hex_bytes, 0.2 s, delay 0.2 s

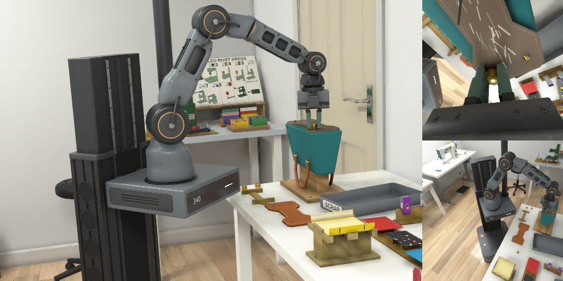R 301 303 1846, 1 100 0, 99 -1 -12, 17. Base. Camera 543, -1 18 98, 100 6 0

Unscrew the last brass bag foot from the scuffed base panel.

8098077FF801804241FFF800800800
